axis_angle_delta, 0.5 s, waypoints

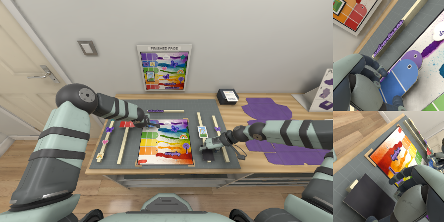R 380 -227 53, 0 0 -100, 7 100 0, 44, tips 12 1 100, 13 78 101, 6 37 62, -8 34 55. L 565 115 36, 1 0 -100, -100 -4 -1, 26, tips 14 -13 91, 13 -65 92, 5 -38 53, -9 -36 48. Base. Head 0 50. Camera 132 -2 683, 64 0 -76, 0 -100 0

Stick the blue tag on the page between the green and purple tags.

right position: 0.1 0.0 0.0; rotation: -0.23 0.23 -0.95 0.1; gripper: 4.4; thumb: 0.0 0.0 0.0; index: 0.0 -0.1 0.0; middle: 0.0 0.0 0.0; ring: 0.0 0.0 0.1
left position: -2.1 -1.8 -1.0; rotation: 0.04 0.35 -0.94 1.6; gripper: 1.1; thumb: 0.1 -1.0 -0.2; index: 0.2 1.1 -0.3; middle: 0.0 0.0 0.0; ring: 0.0 0.0 0.0
base: 0.0 0.0 0.0
